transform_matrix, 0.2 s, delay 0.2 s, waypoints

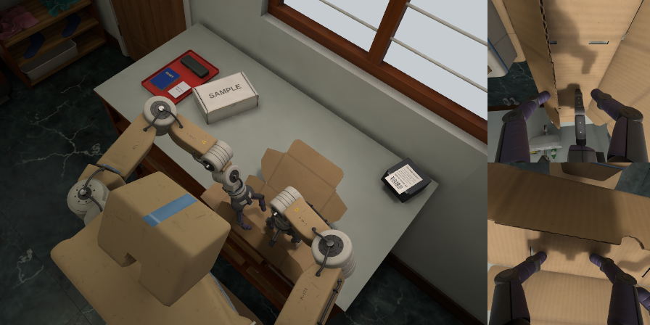R 417 -62 19, 12 1 -99, -13 99 -1, 69, tips 0 -44 146, 0 41 147. L 384 35 57, 11 -46 -88, 99 7 8, 65, tips 0 44 146, 0 -38 146. Base. Camera -29 -242 1227, 40 33 -85, 67 -74 2
right matrix: -0.984 -0.127 0.124 0.417 -0.127 0.992 0.010 -0.062 -0.124 -0.006 -0.992 0.019; gripper: 0.069; thumb: 0.000 -0.044 0.146; index: 0.000 0.041 0.147
left matrix: -0.022 0.994 0.106 0.384 0.883 0.069 -0.464 0.035 -0.468 0.083 -0.880 0.057; gripper: 0.065; thumb: 0.000 0.044 0.146; index: 0.000 -0.038 0.146
base: 0.000 0.000 0.000

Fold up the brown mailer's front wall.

right matrix: -0.984 -0.125 0.125 0.416 -0.128 0.992 -0.017 -0.062 -0.122 -0.033 -0.992 0.011; gripper: 0.082; thumb: 0.000 -0.043 0.146; index: 0.000 0.055 0.148
left matrix: -0.099 0.988 -0.122 0.354 0.906 0.038 -0.422 0.028 -0.412 -0.152 -0.898 0.048; gripper: 0.062; index: 0.000 -0.036 0.147
base: 0.000 0.001 0.000
